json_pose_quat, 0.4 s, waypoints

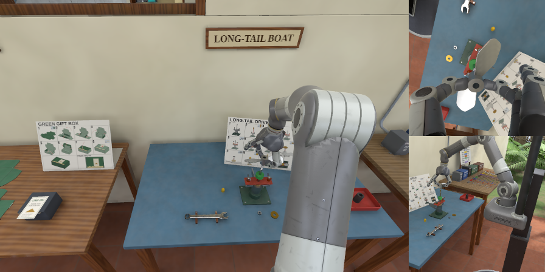R 650 -140 278, 6 3 -100, 92 39 7, 24, tips 0 -27 158, 30 99 175, 0 20 160, -30 98 175. Base. Camera 26 154 926, 78 -2 -63, -3 -100 0
{"arm": {"position": [0.650, -0.140, 0.278], "rotation": [0.017, 0.552, 0.833, 0.029], "gripper": 0.024, "thumb": [0.000, -0.027, 0.158], "index": [0.030, 0.099, 0.175], "middle": [0.000, 0.020, 0.160], "ring": [-0.030, 0.098, 0.175]}, "base": [0.000, 0.000, 0.000]}

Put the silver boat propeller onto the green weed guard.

{"arm": {"position": [0.650, -0.139, 0.266], "rotation": [0.004, 0.549, 0.836, 0.029], "gripper": 0.009, "thumb": [0.000, -0.020, 0.155], "middle": [0.000, 0.010, 0.155]}}
